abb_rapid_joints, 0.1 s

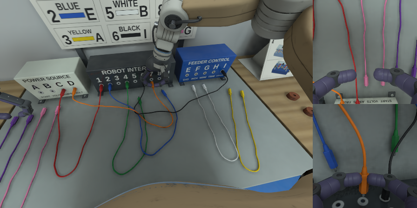R joints 117 3 -118 70 -57 35 74, 480 -61 40, 0 23 -97, 0 97 23, 6, tips 0 -12 130, 0 10 131. L joints 149 45 -128 117 -78 34 62, 345 341 125, 0 0 -100, 0 100 0, 23, tips 0 20 131, 0 -19 131. Torso joints 374. Base. Camera 109 -11 414, 59 -11 -80, -18 -98 0
T_ROB_R: MoveAbsJ [116.6,2.9,-118.5,69.6,-57.0,35.1,73.8], vmax, fine, tool0;
T_ROB_R: g_MoveTo 5.8;
T_ROB_R: Set_thumb [0.0,-12.1,130.2];
T_ROB_R: Set_index [0.0,10.3,130.9];
T_ROB_L: MoveAbsJ [149.0,45.3,-127.9,116.9,-78.5,34.1,62.2], vmax, fine, tool0;
T_ROB_L: g_MoveTo 22.7;
T_ROB_L: Set_thumb [0.0,20.1,130.5];
T_ROB_L: Set_index [0.0,-19.2,131.2];
Set_torso [374.1];
Set_base [0.0,0.0,0.0];

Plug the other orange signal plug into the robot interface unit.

T_ROB_R: MoveAbsJ [116.6,3.1,-118.4,69.9,-57.0,34.7,74.0], vmax, fine, tool0;
T_ROB_R: g_MoveTo 0.0;
T_ROB_R: Set_thumb [0.0,0.4,121.7];
T_ROB_R: Set_index [0.0,-9.2,117.4];
T_ROB_L: MoveAbsJ [148.9,45.3,-128.0,116.9,-78.5,34.1,62.2], vmax, fine, tool0;
T_ROB_L: Set_thumb [0.0,20.7,130.5];
T_ROB_L: Set_index [0.0,-19.0,131.1];
Set_base [0.0,0.2,0.0];
